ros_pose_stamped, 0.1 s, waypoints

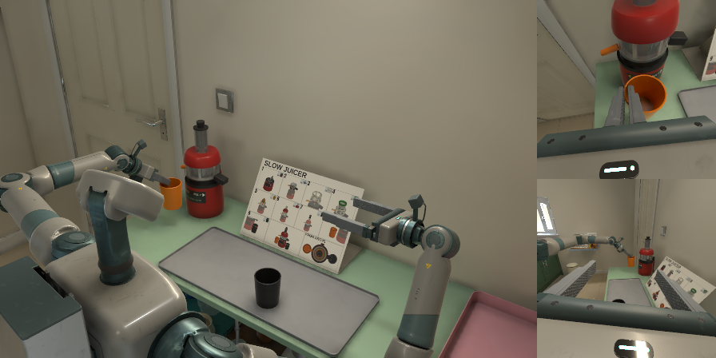R 616 -133 406, -3 100 -7, 99 2 -14, 128. L 642 696 175, 76 7 -65, 10 -99 1, 8. Camera -309 -742 1057, 65 61 -46, 69 -73 1
right_pose: {position: {x: 0.6161, y: -0.1331, z: 0.4059}, orientation: {x: -0.545, y: -0.489, z: -0.438, w: 0.521}}
right_gripper: {position: 0.1280}
left_pose: {position: {x: 0.6416, y: 0.6956, z: 0.1750}, orientation: {x: -0.907, y: -0.050, z: -0.418, w: 0.016}}
left_gripper: {position: 0.0084}

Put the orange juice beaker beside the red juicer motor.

right_pose: {position: {x: 0.6160, y: -0.1340, z: 0.4058}, orientation: {x: -0.545, y: -0.489, z: -0.439, w: 0.522}}
left_pose: {position: {x: 0.6928, y: 0.7860, z: 0.1338}, orientation: {x: -0.898, y: -0.134, z: -0.415, w: 0.054}}
left_gripper: {position: 0.0000}
